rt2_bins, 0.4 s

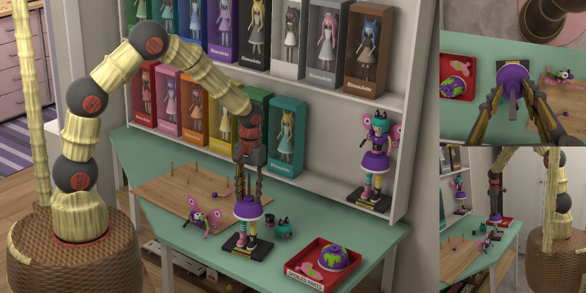R 579 -30 992, -1 -1 -100, -57 82 0, 46. Base. Camera -323 -1654 2064, 40 81 -44, 90 -44 -1

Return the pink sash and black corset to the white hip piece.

0 129 129 141 128 128 128 167 128 128 128
